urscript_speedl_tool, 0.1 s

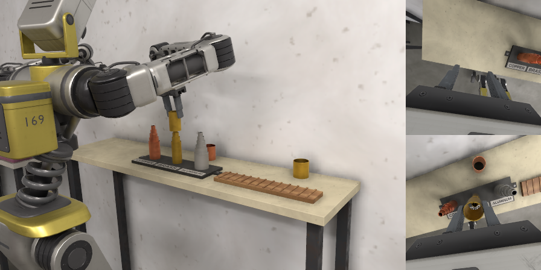R -104 209 1252, 14 98 15, 73 0 -69, 41. L -411 197 1410, 11 99 13, 78 -1 -63, 62. Base. Camera 393, -1 22 97, 100 4 0

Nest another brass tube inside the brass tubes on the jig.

speedl(in_tool([-0.008, -0.004, 0.033, 0.00, 0.00, 0.00]), a=5) # right
rq_move(253) # right
speedl(in_tool([-0.002, -0.003, 0.007, 0.03, 0.02, -0.03]), a=5) # left
rq_move(111) # left
set_base([0.000, 0.000, 0.00])
